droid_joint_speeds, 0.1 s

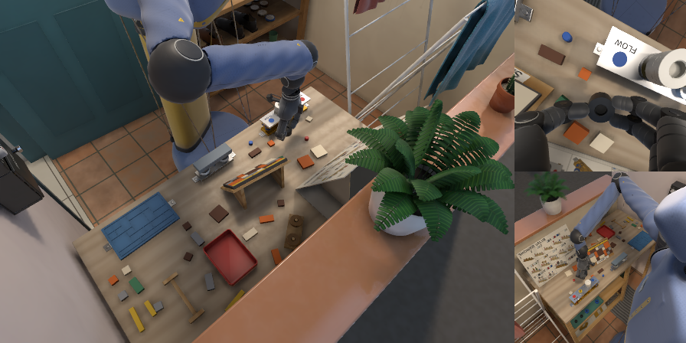R joints 86 58 -115 124 -66 -17 69, 542 -319 74, 0 2 -100, 11 99 3, 31, tips 0 -28 158, 15 26 160, -15 25 160. Torso joints 813. Base. Camera 722 -1112 1009, -19 51 -84, 93 36 1

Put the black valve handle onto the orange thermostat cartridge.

[0.19, -0.12, 0.09, 0.16, -0.22, 0.20, -0.95, 0.89, 0.000, 0.000, 0.000, 0.000, 0.000, 0.000, 0.000, 0.000, 0.000, 0.034, 0.000, 0.000, 0.00]
